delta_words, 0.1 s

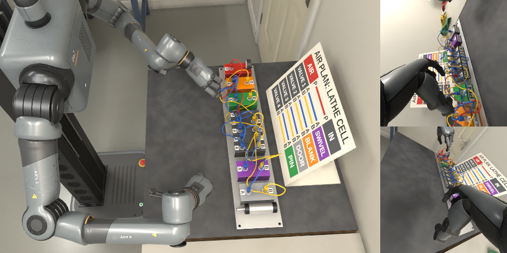R -28 1016 390, 0 100 1, 54 -1 84, 39, tips 17 8 115, 27 84 117, 6 44 75, -13 40 66. L 46 983 796, 59 78 21, -48 13 87, 39, tips 17 -8 116, 27 -84 117, 6 -44 75, -13 -40 67. Base. Camera 1137, -4 84 54, 100 5 0

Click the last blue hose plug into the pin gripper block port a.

R right 0 open 1t500500500i500500500m500500500r500500500 L left 1 up 2 away 4 tipnear 1 tipleft 1 open 1t501501500i500501500m500500500r500500499 B500500500
